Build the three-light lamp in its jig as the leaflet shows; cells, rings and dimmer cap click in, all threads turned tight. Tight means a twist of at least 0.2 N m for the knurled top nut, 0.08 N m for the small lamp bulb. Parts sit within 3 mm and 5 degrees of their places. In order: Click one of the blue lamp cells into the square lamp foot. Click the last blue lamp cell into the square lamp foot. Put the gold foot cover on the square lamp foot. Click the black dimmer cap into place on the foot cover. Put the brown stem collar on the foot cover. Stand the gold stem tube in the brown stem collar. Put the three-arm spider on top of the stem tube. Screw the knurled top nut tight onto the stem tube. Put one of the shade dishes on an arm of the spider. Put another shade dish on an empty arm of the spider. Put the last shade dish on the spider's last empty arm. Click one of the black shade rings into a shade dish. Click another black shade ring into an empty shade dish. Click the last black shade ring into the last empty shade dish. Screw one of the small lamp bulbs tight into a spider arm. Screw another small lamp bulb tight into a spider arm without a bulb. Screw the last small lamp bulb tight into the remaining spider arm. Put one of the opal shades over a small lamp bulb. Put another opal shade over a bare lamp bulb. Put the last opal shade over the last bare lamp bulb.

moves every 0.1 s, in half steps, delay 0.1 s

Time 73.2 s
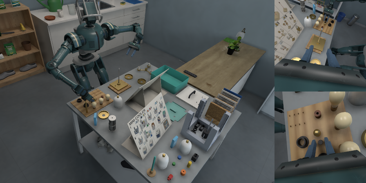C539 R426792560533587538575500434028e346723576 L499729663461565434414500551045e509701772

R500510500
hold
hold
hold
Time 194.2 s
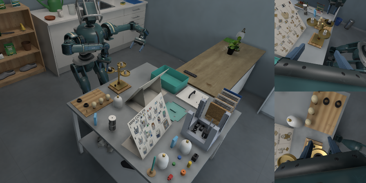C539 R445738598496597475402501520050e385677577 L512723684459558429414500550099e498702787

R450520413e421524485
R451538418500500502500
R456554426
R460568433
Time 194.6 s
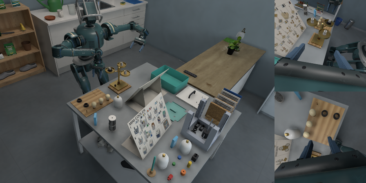C539 R434744579495597475402500519050e367683573 L512723684459558429414500550099e498702787

R461574437
R463574437
R463574437
R463576439
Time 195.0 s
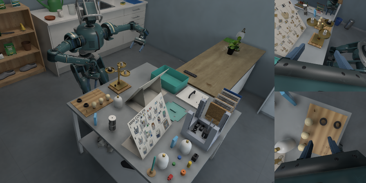C539 R425760565495597475402500519050e356692572 L512723684459558429414500550099e498702787

R465574439e473520503
R465572439
R472558450500498500500
R480542467
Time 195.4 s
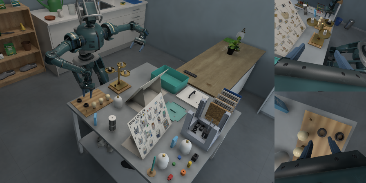C539 R417776551495597474402500519050e351697572 L512723684459558429414500550099e498702787

R488524480
R493514489
R497506494
hold
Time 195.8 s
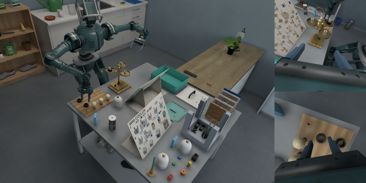C539 R414781547495597474402500518050e349700572 L512723684459558429414500550099e498702787

hold
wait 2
R502512502
R502528504
R500542504
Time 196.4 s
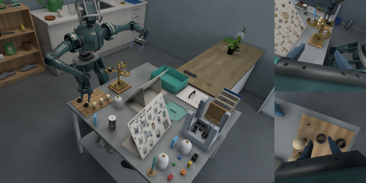C539 R415782547495597474402500518050e350700572 L512723684459558429414500550099e498702787

R500544502500502498500
R500540502
R500528500500500500500
R500518500
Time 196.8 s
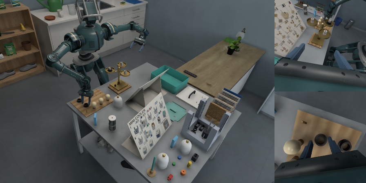C539 R415792548495597475402500519050e352703572 L512723684459558429414500550099e498702787

R500510500
R500504500
hold
hold
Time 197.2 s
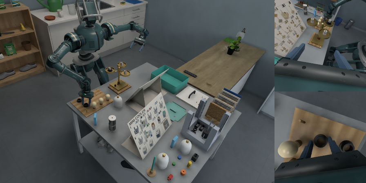C539 R415794548495597474402500519050e353704572 L512723684459558429414500550099e498702787

R500500500500500500460
R500500500500500500460
R500500500500500500460
R500500500500500500464
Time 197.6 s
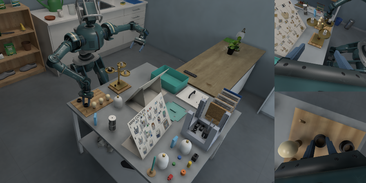C539 R415794548495597474402500519035e353704572 L512723684459558429414500550099e498702787

hold
hold
R500492500
R500480500e498488500
R504464502e496480500
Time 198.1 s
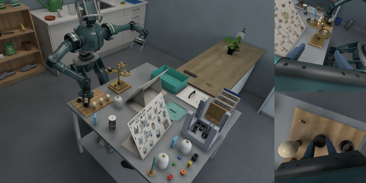C539 R415794548495597474402500519034e353704572 L512723684459558429414500550099e498702787

R511448509
R526436521
R540430533
R552426540
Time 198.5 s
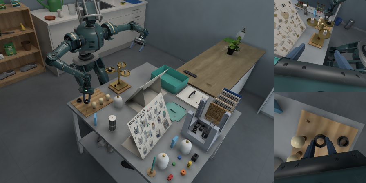C539 R417783550495597474402500519034e352700572 L512723684459558429414500550099e498702787

R555428543
R555428543
R553430543e546468499
R553428543e550464502
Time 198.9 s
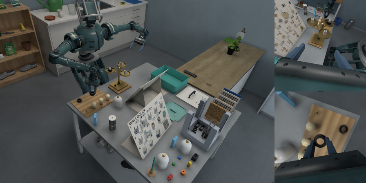C539 R429766559495597474402500519034e360694571 L512723684459558429414500550099e498702787

R555426545e552466504
R555426545e555462509
R553428543e555466511
R555430543e557470513
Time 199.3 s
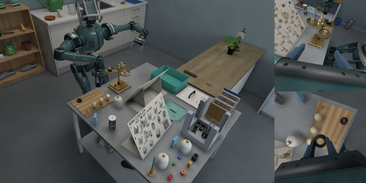C539 R441750569495597475402500519034e371686572 L512724684459558430414500550099e498702787

R559436547e562468517
R564446552e572466525
R570462557
R574478559
